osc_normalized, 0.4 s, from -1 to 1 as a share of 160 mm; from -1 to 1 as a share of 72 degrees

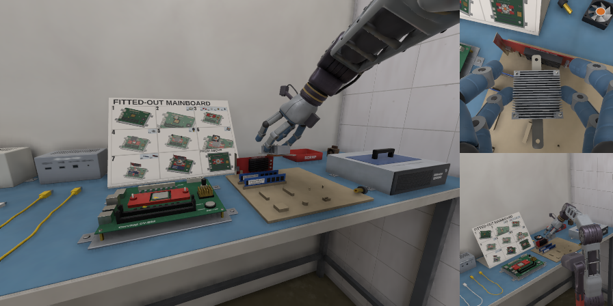R 761 -132 132, 58 27 -77, 33 -94 -8, 72, tips 18 -44 147, 18 44 147, -18 35 149, -18 -34 149. Base. Head -19 12. Camera 305 160 214, 92 -32 -22, -32 -95 0

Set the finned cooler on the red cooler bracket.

[-0.081, 0.606, 0.050, 0.049, 0.041, 0.308, -0.14, 0.000, 0.000, 0.000, 0.000, 0.000, 0.000, 0.000, 0.000, 0.000, 0.000, 0.000, 0.000, 0.000, 0.000, 0.000, 0.000, 0.000]
